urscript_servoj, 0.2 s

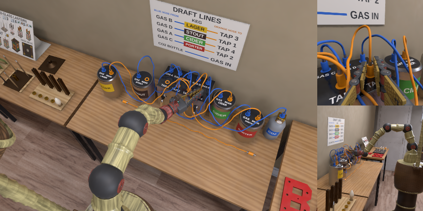R joints -4 23 59 68 -141 61 -19, 831 -96 1010, 87 -49 -9, -49 -87 1, 17. Torso joints 249. Base. Camera -8 -294 2242, 46 26 -85, 41 -91 -6
servoj([-0.0711, 0.4086, 1.0251, 1.1879, -2.4588, 1.0668, -0.3307])
rq_move(223)
set_torso([0.249])
set_base([0.000, 0.000, 0.0000])

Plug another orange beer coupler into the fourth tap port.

servoj([-0.0707, 0.4070, 1.0279, 1.1880, -2.4595, 1.0629, -0.3277])
rq_move(201)
